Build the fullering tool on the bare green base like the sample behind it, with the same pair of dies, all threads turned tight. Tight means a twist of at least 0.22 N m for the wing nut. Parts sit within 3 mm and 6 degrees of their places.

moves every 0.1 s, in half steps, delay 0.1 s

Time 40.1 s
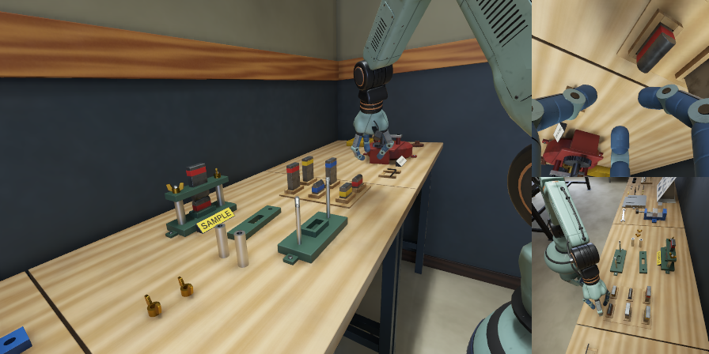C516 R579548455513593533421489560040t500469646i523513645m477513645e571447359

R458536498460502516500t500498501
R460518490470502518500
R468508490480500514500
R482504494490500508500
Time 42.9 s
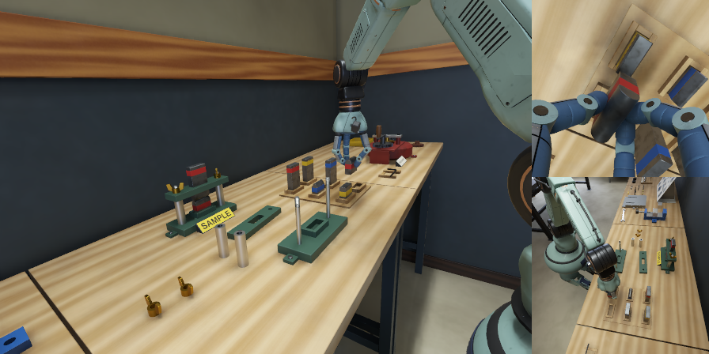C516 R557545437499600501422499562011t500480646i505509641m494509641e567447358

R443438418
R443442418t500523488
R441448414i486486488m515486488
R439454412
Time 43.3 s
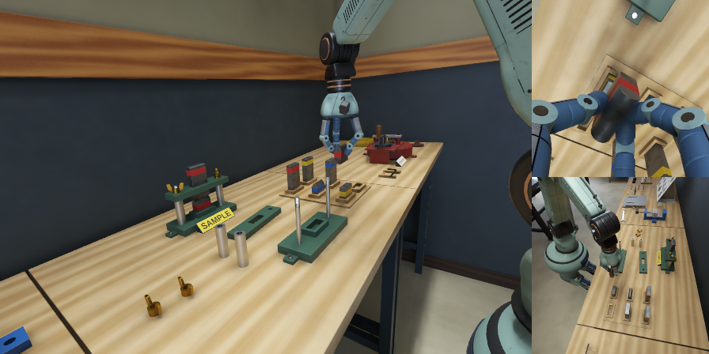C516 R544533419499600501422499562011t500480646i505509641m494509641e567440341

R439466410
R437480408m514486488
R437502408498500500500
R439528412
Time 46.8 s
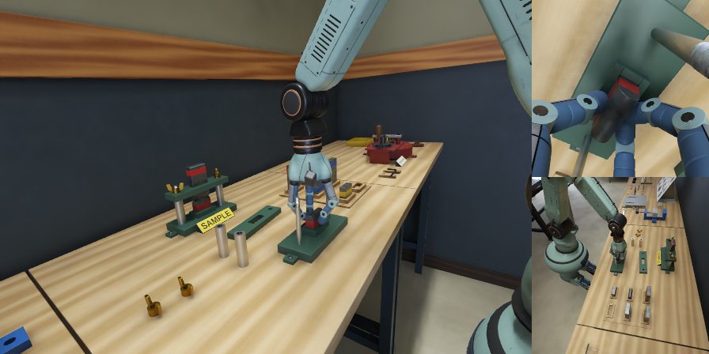C516 R521564386502600498422502562012t500479646i506509642m494509642e559441339

Rt500497500i503501500m497501500
Rt500496500i504502500m496502500
Rt500491500i514505503m486505503
Ri518506504m482506504
Rt500497500i514504504m486504504
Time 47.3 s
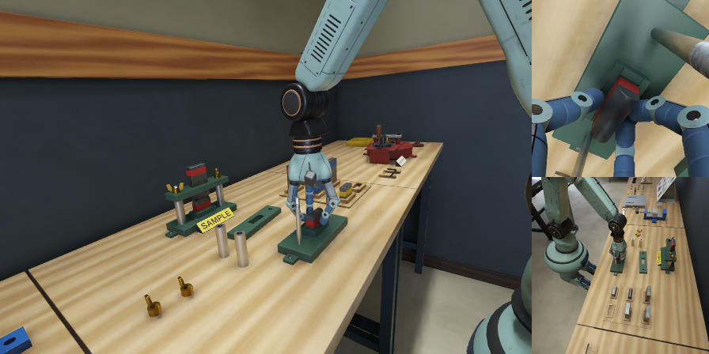C516 R521564386502600498422503562029t500471646i515512643m485512643e559441339

hold
Ri503500501
hold
hold
R500474500
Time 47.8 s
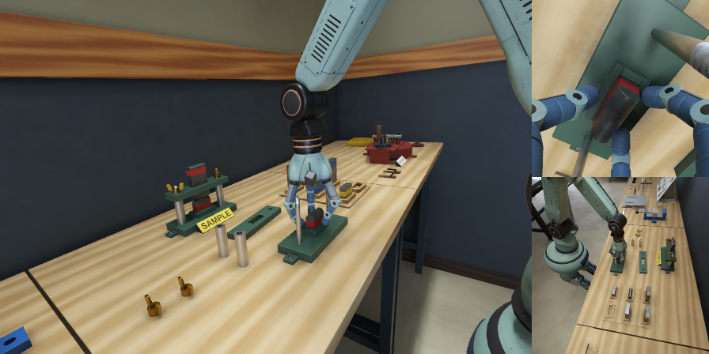C516 R521564386502600498422503562043t500470646i525515646m475515646e559441339

R498444500502500500500t500501500m500499500
R494420496506500506500t500505499i493496498m507495498
R488406492512498512500t500503500i498498500m502498500
R476412484522498522500t500507498i491495497m509495497
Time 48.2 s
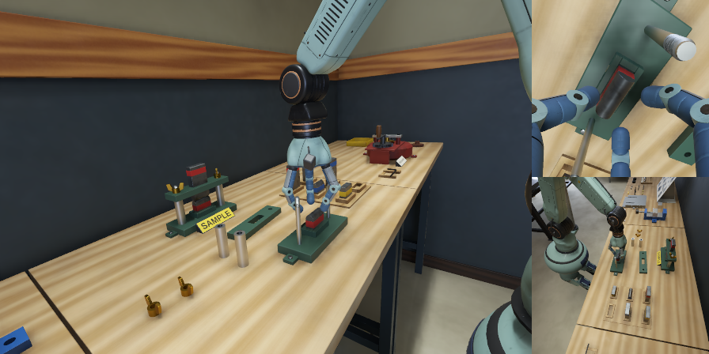C516 R521554386500600500422500562040t500472646i524514646m476514646e564438332

R464430476530498532500t500499501i501501501m499501501
R450452468532498538500t500499501i502501501
R438470462528496540500
R420490453512496526500
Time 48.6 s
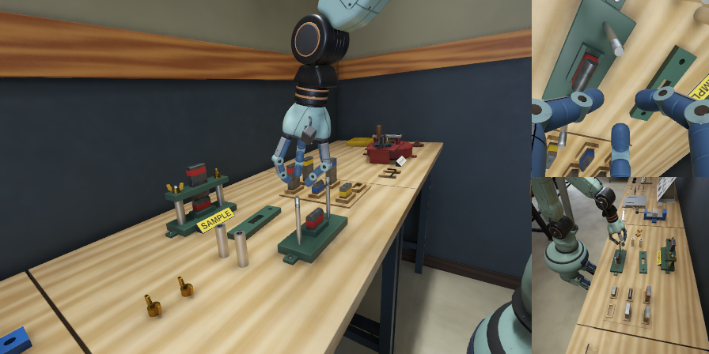C516 R512538381479595521424470558034t500474646i521512646m479512646e579434317

R406508449496494508500
R408526455482494486500
R422536461472496468500
R434544469470498460500
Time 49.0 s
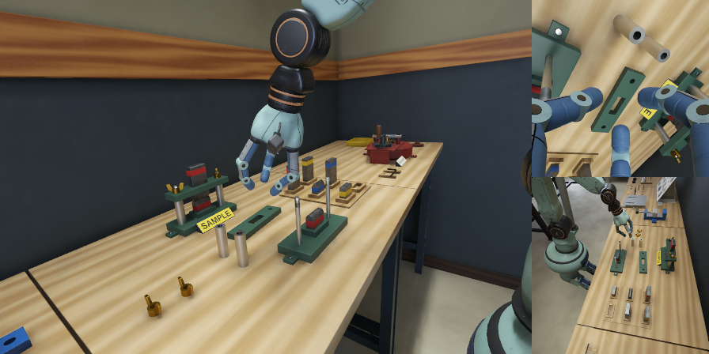C516 R494538371472594520424465555036t500474647i523513646m478513647e575434321

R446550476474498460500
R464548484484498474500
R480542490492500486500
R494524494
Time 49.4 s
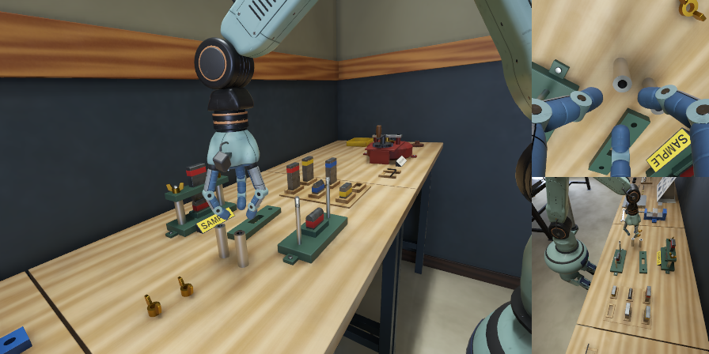C516 R483548365498600502418497558036t500474647i523513646m478513647e552442333

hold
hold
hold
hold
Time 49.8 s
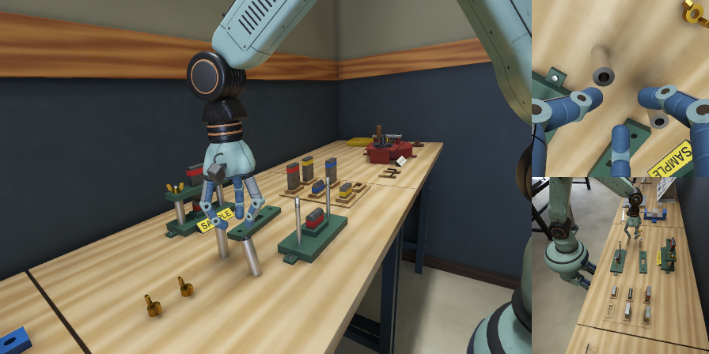C516 R482552365500600501419500558036t500474647i523513646m478513647e549444334

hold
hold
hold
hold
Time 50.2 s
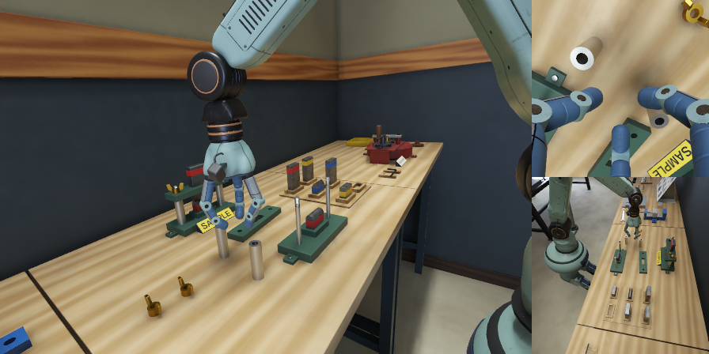C516 R482551365500600501419499558036t500474647i523513646m478513647e549443334

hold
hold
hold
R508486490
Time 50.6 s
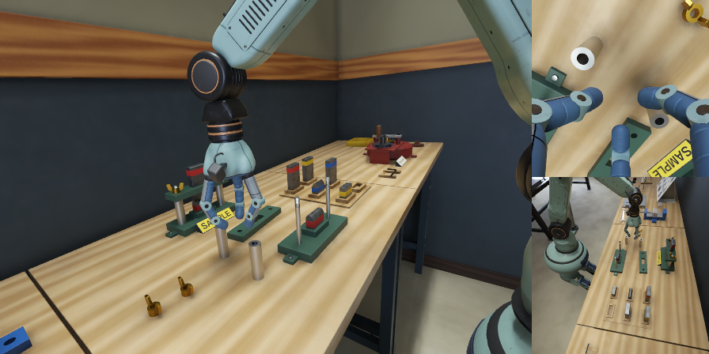C516 R482551365500600501418499558036t500474647i523513646m478513647e549443334

R518474476498500500500
R532480460
R538496450
R528514462
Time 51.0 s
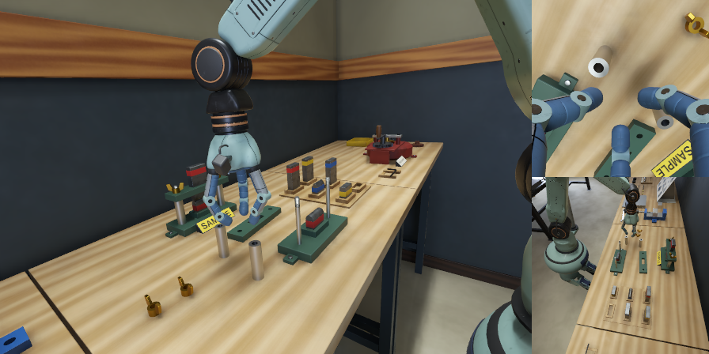C516 R486548360500600500419500558036t500474647i523513646m478513647e554441331

R514524482
R504520494
hold
hold
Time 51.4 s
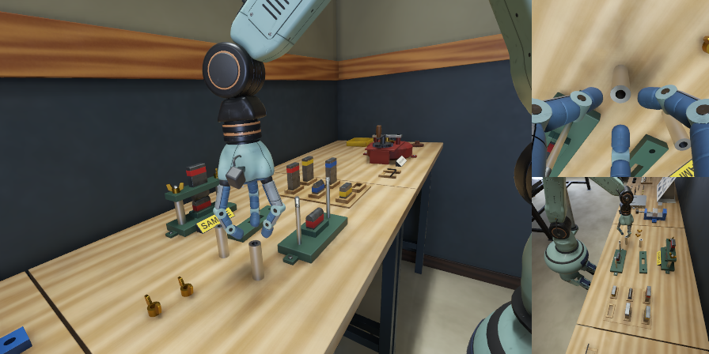C516 R490552354500600500419500558036t500474647i523513646m478513647e557440329

hold
R500520500
R500542498498500502500
R500550498
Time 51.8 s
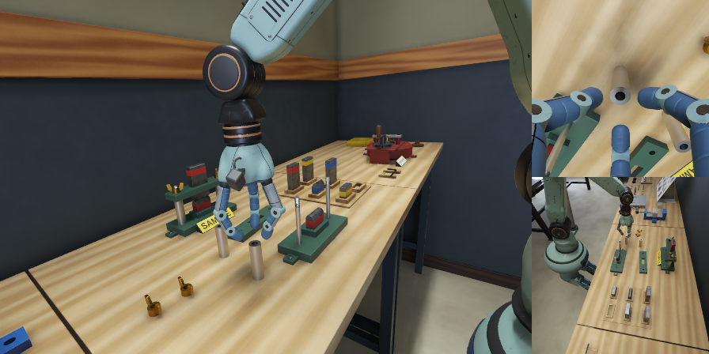C516 R490553354500600500419500558036t500474647i523513646m478513647e556440330

R502550500t500506500i495498500m505497500
R500540500t500512500i490495500m510494500
R500530500t500509500i493496500m507496500
R500516500t500508497i491494496m510494496
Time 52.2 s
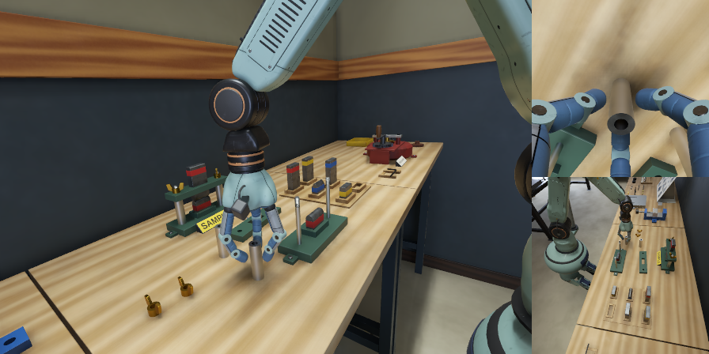C516 R490564354499600499419500558027t500479647i519511647m482511647e550443332

Rt500515492i481489489m519489488
R500500500t500514492i483490490m517490489
Rt500516491i480488488m520488487
Rt500518490i479487486m521487486
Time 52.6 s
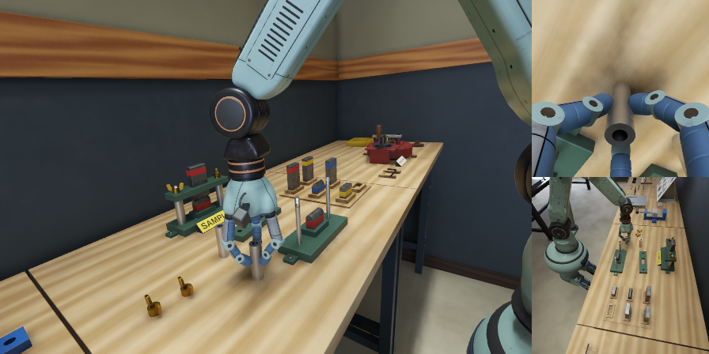C516 R490566354499600499418500558015t500484646i514508645m487508645e549443333

Rt500518490m522486485
Ri479486485
Rm521486485
R500496500
R504478502
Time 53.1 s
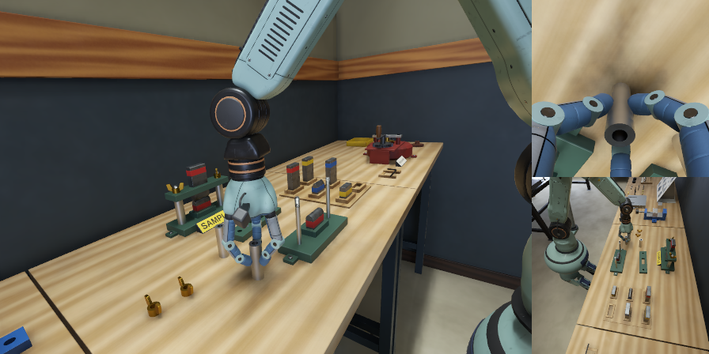C516 R490566354499600499418500558015t500485646i513508645m488508645e549443332

R508456506
R520434516500498500500
R532420526
R540414532500498500500
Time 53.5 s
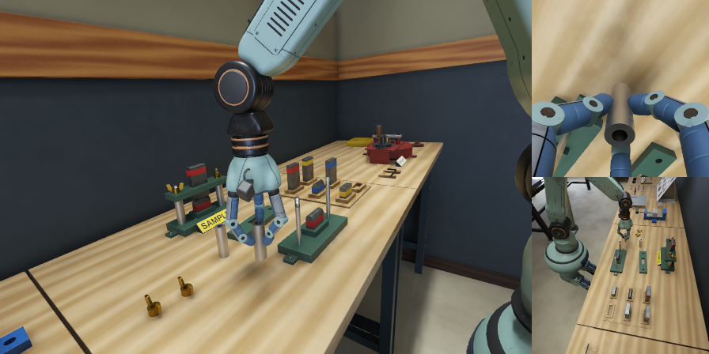C516 R494552357499600499418499557014t500485646i513508645m487508645e559439329

R544414536500498498500
R548414540500498498500
R550418542
R550432540500496500500
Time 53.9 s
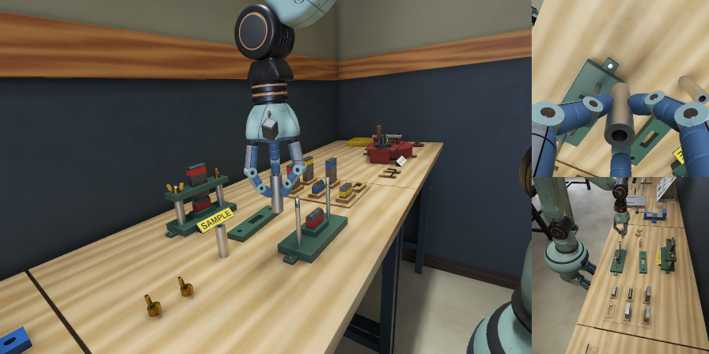C516 R503536365499600499417500556014t500484646i513508645m487508645e569436325

R544450534
R528480524
R512504512
R504512504m520485486
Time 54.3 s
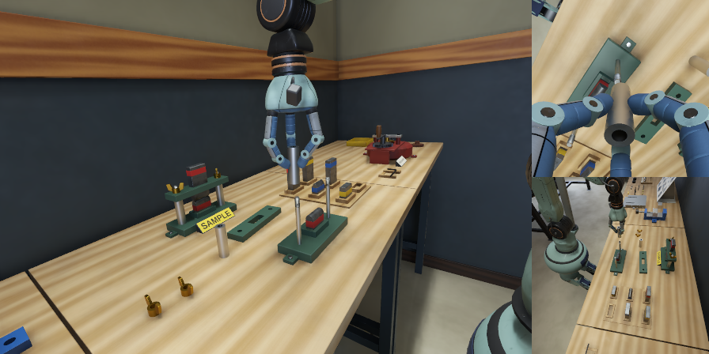C516 R511528371498600499416499555014t500484646i513508645m487508645e575434321

R502510502
hold
R500502500
Rt500519489i480485486
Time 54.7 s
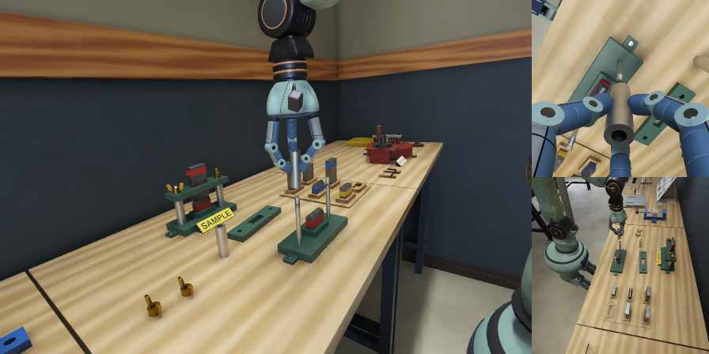C516 R512530371499600499416500555014t500484646i513508645m487507645e575435321

hold
hold
R500502500500500498500
R500506500
R500510500500500498500
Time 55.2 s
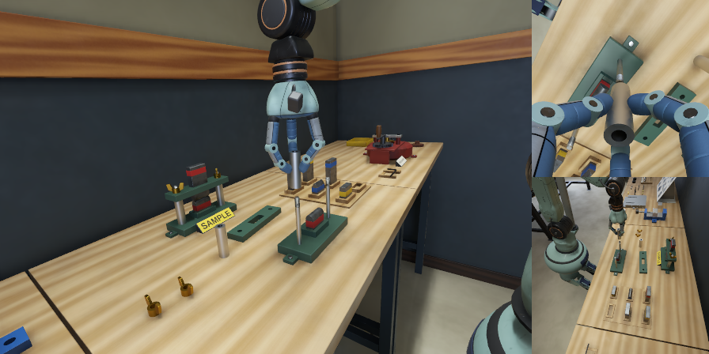C516 R512530371499600499416500555014t500484646i513508645m487507645e574435322

R500510500
R500508500500500498500
R500508500498500498500
R500510500498500498500
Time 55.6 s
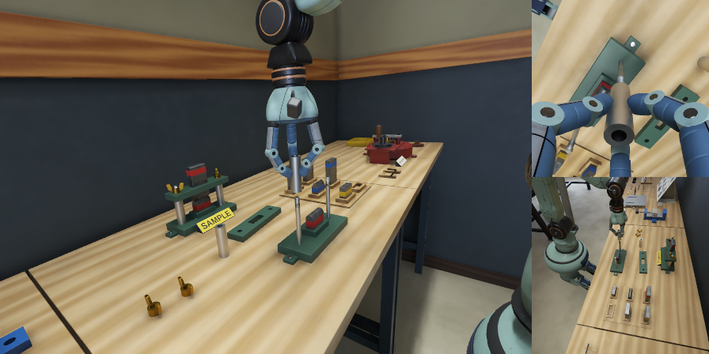C516 R512532371501600499416501555014t500484646i513508645m487507645e573435322

R500510500
R500508498
R500508500
R500508500
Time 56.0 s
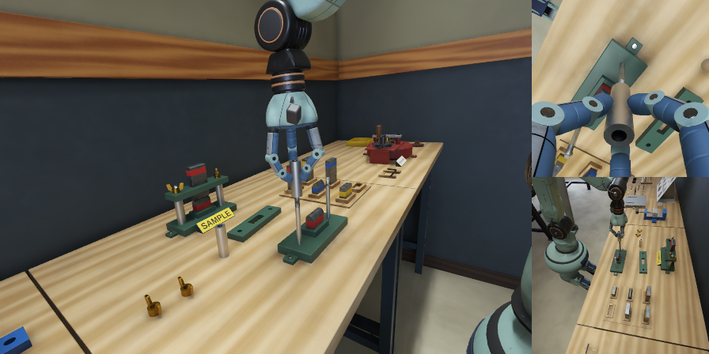C516 R512534371502600498416502555014t500484646i513508645m487507645e572435323

R500508500
R500510500
R500508500
R500504500
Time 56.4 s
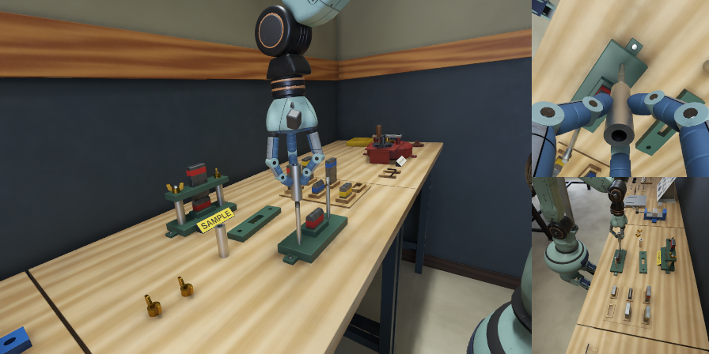C516 R512537371502600498416502555014t500484646i513508645m487507645e571435324

hold
hold
R500524500i481484486m519485486
R500550500
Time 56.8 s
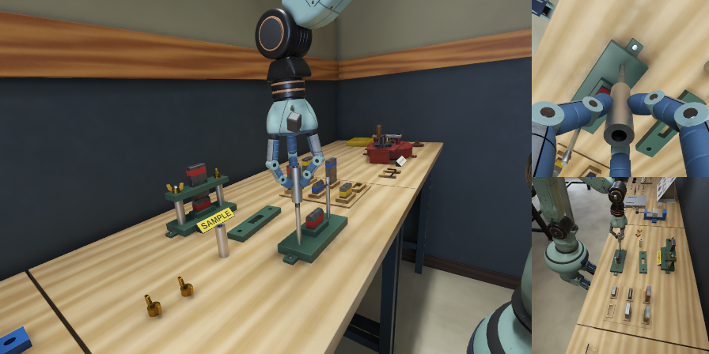C516 R512537371502600498416502555014t500484646i513508645m487507645e571435324

R500564500
R502568500
R502566498
R500558498
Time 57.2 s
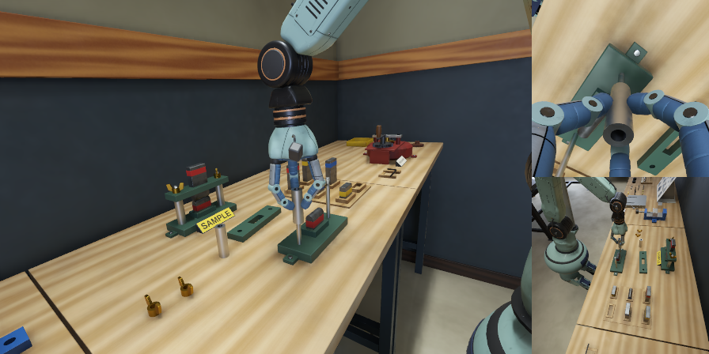C516 R512551371502600498416503555015t500484646i514507645m487507645e565437329

R502544500500502500500
R502528500t500516492i485488490m515488490
R502514500t500506497i495496497m505496497
Rt500499500i501500500m499501500
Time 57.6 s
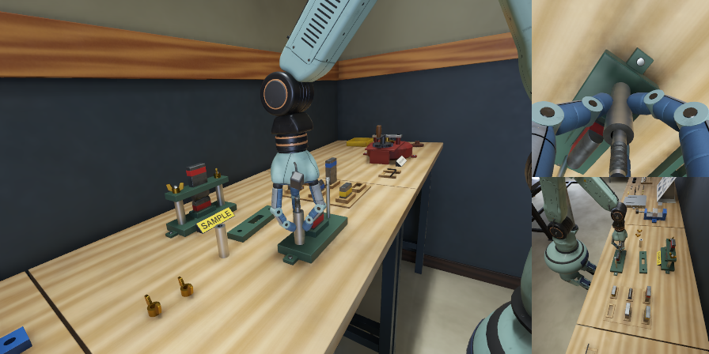C516 R512561371502600498417503555015t500484646i514507645m487507645e560439333

Rt500497500i503501500m497501500
Rt500495500i504502500m496502500
Rt500493500i506503500m493503500
Ri506504501m494503501
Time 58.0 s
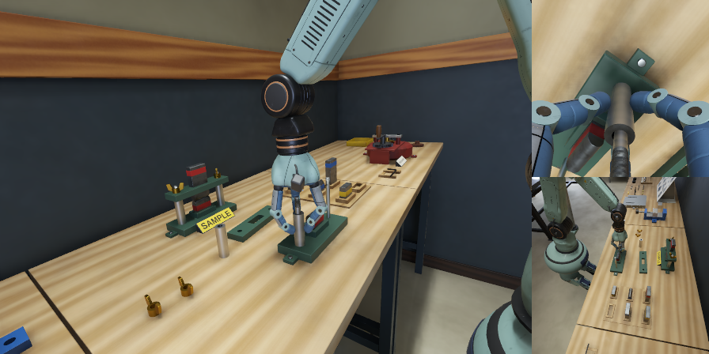C516 R512561371502600498417503555023t500480646i517510645m484509645e560439333

Ri503502501
Rt500499501i501501501
Rm499501501
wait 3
R500476500
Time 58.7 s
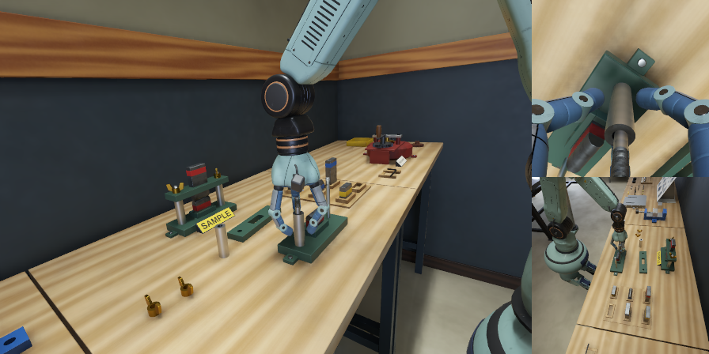C516 R512561371502600498417503555034t500475647i522512646m478512647e560439333

R500450500
R500430498
R498420500502500500500t500498500i501501500m499501500
R494422500506500506500
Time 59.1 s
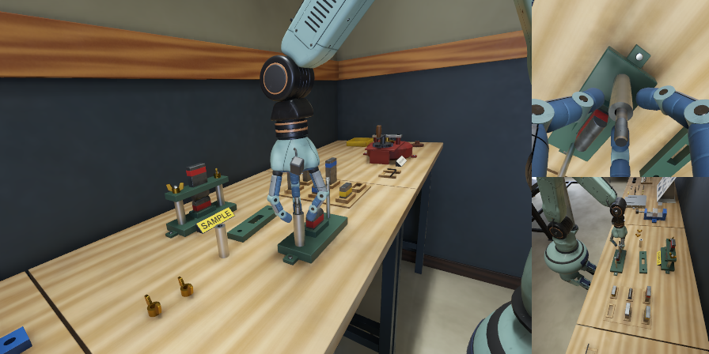C516 R512552371502600498417502555034t500475647i522512646m478512647e565437329

R486432500510500514500
R474452500518500526500
R462474500524502534500
R448490502526502538500
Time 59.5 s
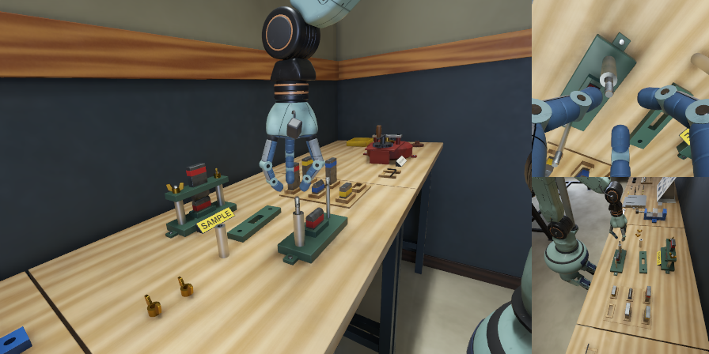C516 R507536372487599510418484555037t500473647i522513646m477513647e578434319

R434500503522500538500
R414512505510500524500
R402522507496502504500
R406530507484502484500
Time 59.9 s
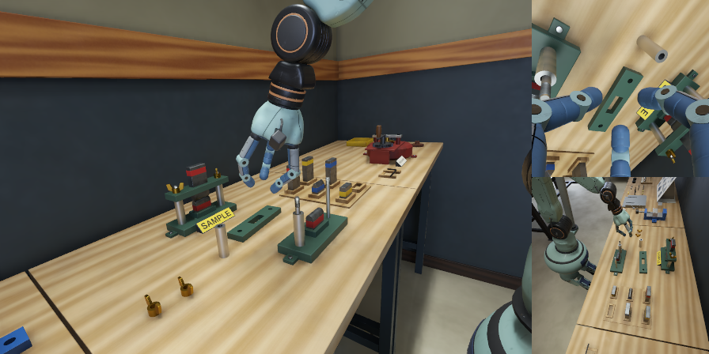C516 R493536372467592521424461552037t500473647i522513646m477513647e576434320

R422534507478500468500
R436538505476500462500
R448544506478500464500
R466544504486500476500
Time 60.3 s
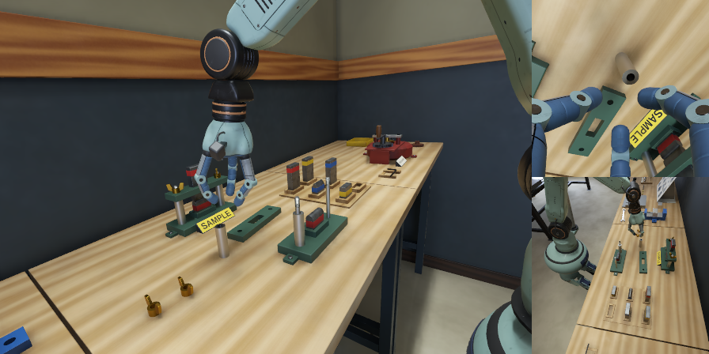C516 R476544374488599507419486557037t500473647i522513646m477513647e552442334

R482538502494500488500
R494520500498500496500
hold
R500500500
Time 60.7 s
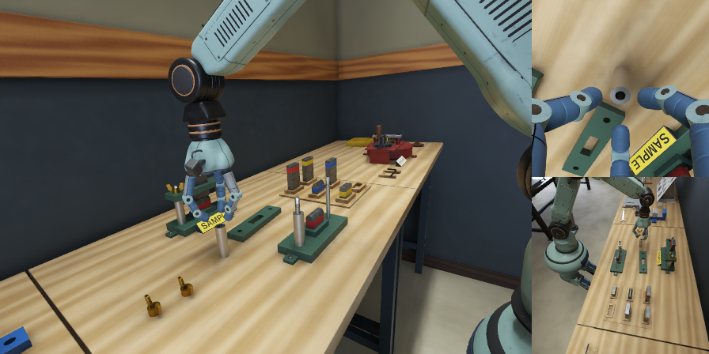C516 R471551374500600500418500558037t500473647i522513646m477513647e540450339

hold
R500504500
R500522500
R502540500500502500500
R502550500
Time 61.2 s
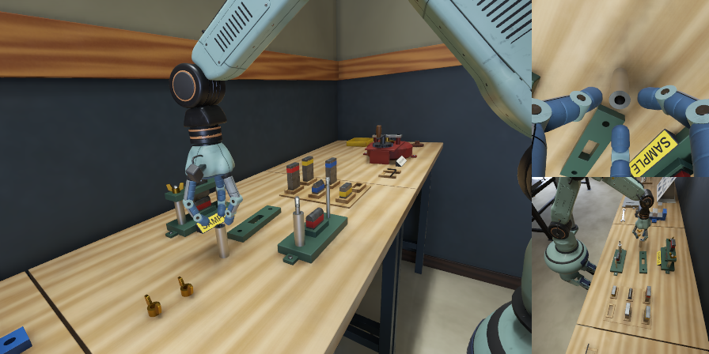C516 R471555374500600500418500558037t500473647i522513646m477513647e539450340

R500552500t500507500i495497500m506496500
R500542500t500505499i497498499m504498499
R500528500t500512495i486492494m515491493
R500514500t500505500i496498500m505497500
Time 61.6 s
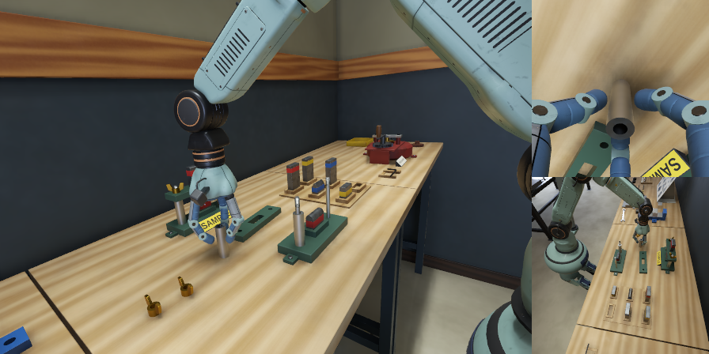C516 R471565374500600500419500558027t500479646i519511646m481511646e536453342

Rt500502501
R500502500t500502499i496497498m504498498
Rt500513493i482490489m518490488
Rt500522486i473484479m528484477
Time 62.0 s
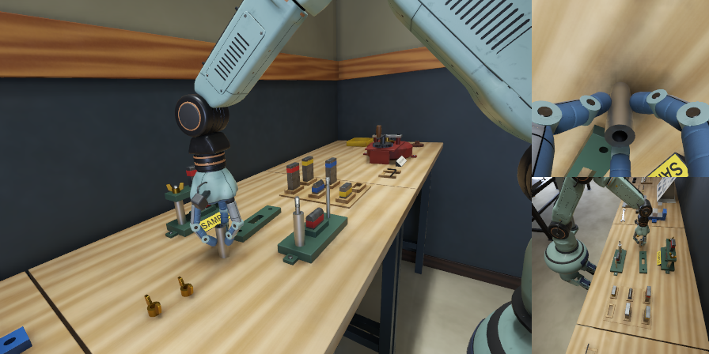C516 R471566374500600500419500558017t500483645i515509645m486508645e535454342

hold
Rt500522487i475485482m525485481
Rm524484481
R502494500t500521487
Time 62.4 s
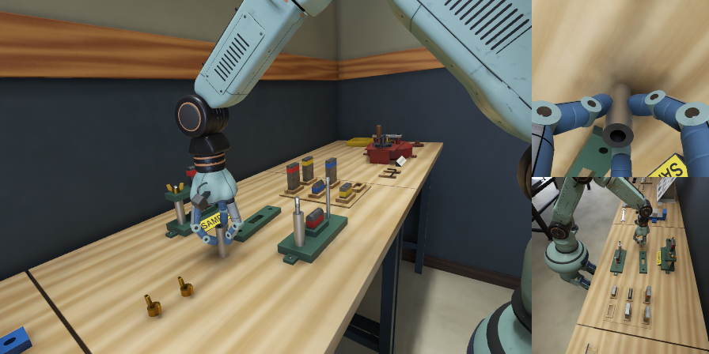C516 R471566374500600500419500558014t500484644i513508644m489508643e535454342

R508476504
R520456508500502502500
R544440518500504500500
R568432527500504500500
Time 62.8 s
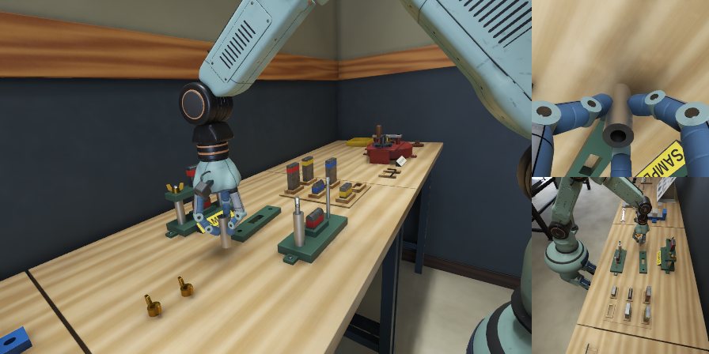C516 R476558376499600500420499559014t500484644i513508644m489508643e541449340

R582430533500504500500
R588434535500504498500
R590436537500504498500
R590438539500504500500
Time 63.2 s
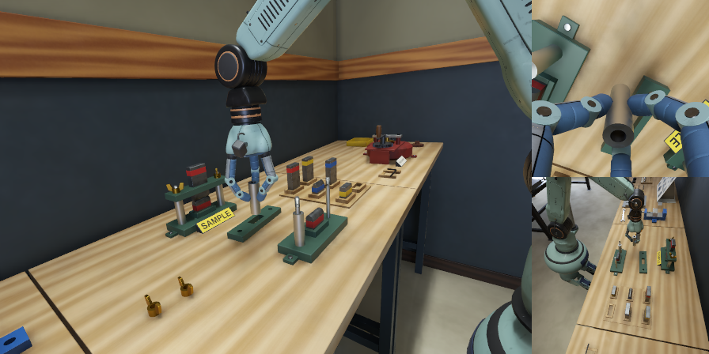C516 R493545383499600500421499561014t500484644i513508644m489508643e553443337

R592442539500504498500i476486483m523483481
R594444539500504498500
R594448539500504498500
R598454539500504498500
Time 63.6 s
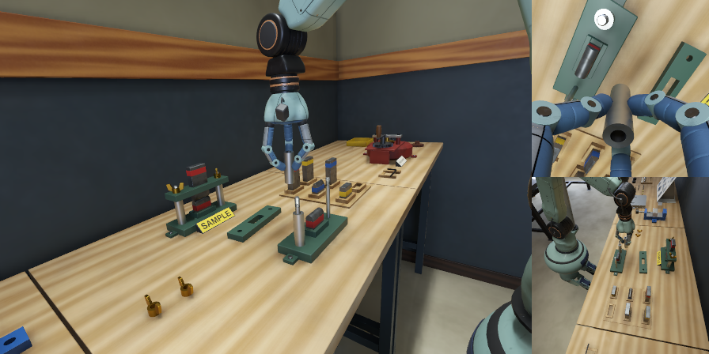C516 R516531392499600500423499564014t500484644i513508644m488507643e567437329

R592468539500504498500
R580484535500504498500
R554504522
R526516510500502498500
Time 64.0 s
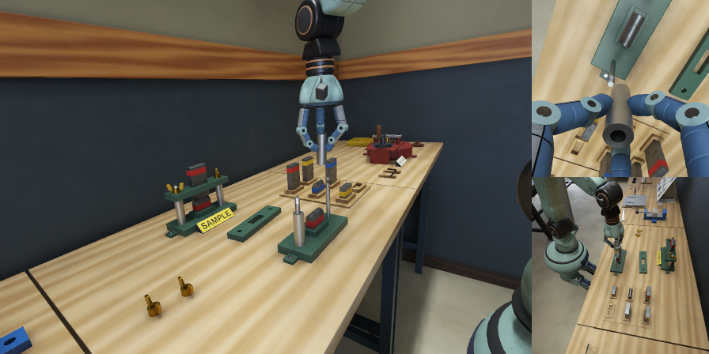C516 R532527398499600500425499566014t500484644i513508644m488507643e571436326

R508518504t500522487i477485484m523482481
R502512502
R500506500
hold
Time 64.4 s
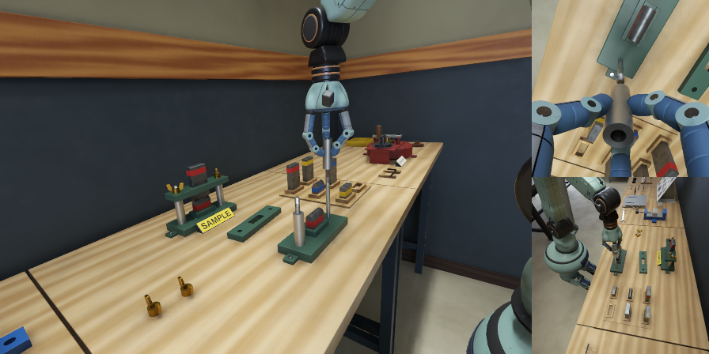C516 R534530399499600500425500566014t500484644i513508644m488507643e570436327

hold
hold
R500502500
R500506500498500500500
R500508500496500500500
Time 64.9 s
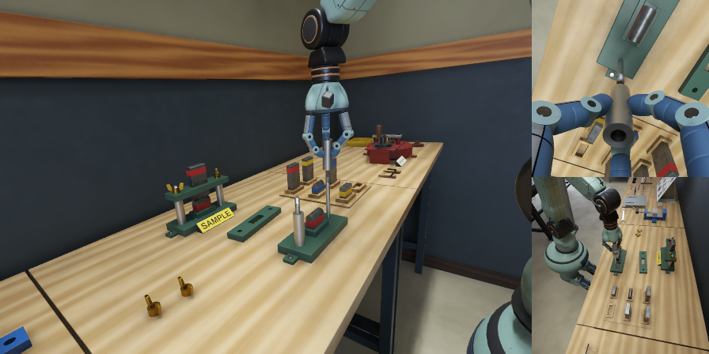C516 R534531399500600499425500566014t500484644i513508644m488507643e570436328

R500508502496500500500
R498508502496500500500t500522485i478485484m523482480
R498508500496500500500
R500510500496500498500
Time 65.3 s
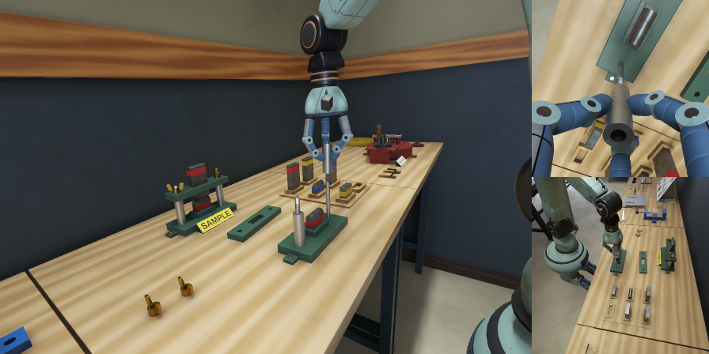C516 R533533399500600496425502566014t500484644i513508644m488507643e569437330

R500510500
R500508500498500500500
R500508500
R500508500
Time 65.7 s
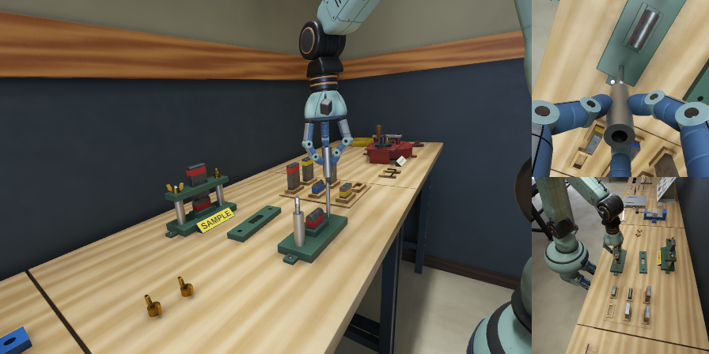C516 R533535399500600495425504566014t500484644i513508644m488507643e568437331

R500510500
R500510500
R500508500
R500506500i478486485m523481480
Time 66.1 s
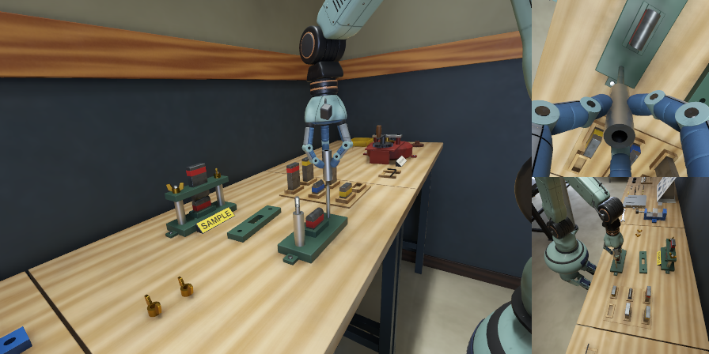C516 R533537399500600495425504566014t500484644i513508644m488507643e568437332

hold
hold
hold
R500524498
R500550498
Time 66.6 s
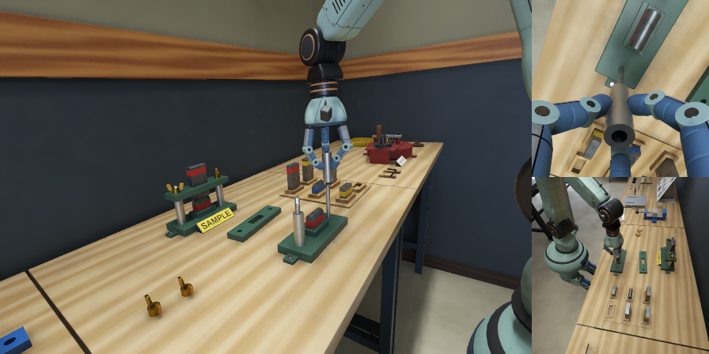C516 R533538399500600495425504566014t500484644i513508644m488507643e567437333

R500564500
R502570500
R502566498t500523486i479485486
R500558498500502500500
